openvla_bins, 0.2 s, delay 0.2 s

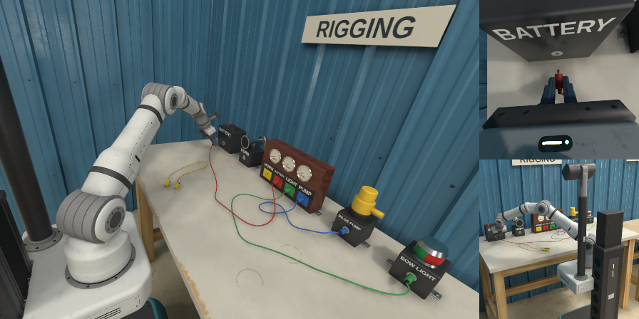R -142 -94 1239, 32 69 65, 56 41 -71, 13. Base. Camera 497, 13 -90 -42

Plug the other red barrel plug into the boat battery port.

135 127 132 128 128 128 0 128 128 128
